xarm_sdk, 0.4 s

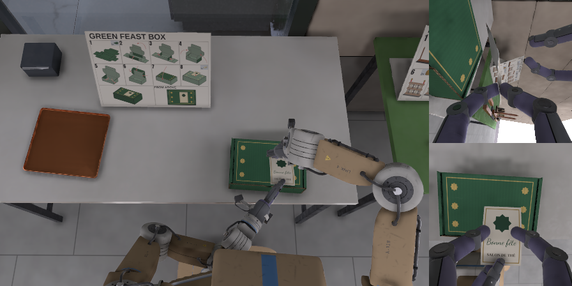R 457 -120 216, 17 -1 -98, -1 -100 0, 26, tips 0 -22 146, 0 21 147. L 382 -118 169, 80 -59 -15, 17 -1 98, 0, tips 0 6 146, 0 -7 147. Base. Camera 100 87 1297, 34 1 -94, 4 -100 1
right.set_servo_cartesian([457.2, -120.0, 216.0, 179.8, -10.0, -0.6])
right.set_gripper_position(178)
right.move_thumb(0.0, -21.8, 146.2)
right.move_index(0.0, 21.3, 146.8)
left.set_servo_cartesian([381.7, -117.9, 168.6, 98.4, 5.4, 54.5])
left.set_gripper_position(0)
left.move_thumb(0.0, 5.6, 145.9)
left.move_index(0.0, -6.5, 146.5)
base.move(0.0, 0.0, 0.0)

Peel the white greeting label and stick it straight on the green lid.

right.set_servo_cartesian([457.4, -119.8, 215.8, 179.8, -9.9, -0.6])
right.set_gripper_position(56)
right.move_thumb(0.0, -12.0, 144.4)
right.move_index(0.0, 10.2, 144.6)
left.set_servo_cartesian([422.7, -107.7, 142.3, 98.7, 5.9, 54.0])
left.move_thumb(0.0, -3.0, 141.9)
left.move_index(0.0, 6.5, 140.5)
base.move(0.0, 0.1, 0.0)
